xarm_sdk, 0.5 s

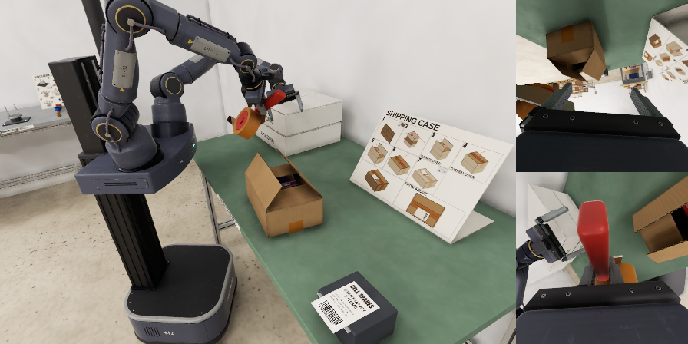R 480 14 322, 15 55 -82, -10 -82 -56, 22. L 552 142 260, 22 -83 -51, 97 13 20, 110. Base. Camera 597 -991 621, -14 87 -48, 99 11 -9
right.set_servo_cartesian([480.3, 14.3, 321.8, -145.6, -4.2, -9.5])
right.set_gripper_position(168)
left.set_servo_cartesian([552.4, 142.2, 259.9, 158.7, 56.5, 79.8])
left.set_gripper_position(850)
base.move(0.0, 0.0, 0.0)

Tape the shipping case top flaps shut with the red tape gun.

right.set_servo_cartesian([534.8, -98.1, 375.3, -147.1, -24.6, 0.3])
right.set_gripper_position(4)
left.set_servo_cartesian([582.8, 22.1, 244.1, 177.7, 47.7, 102.4])
base.move(0.0, 0.2, 0.0)
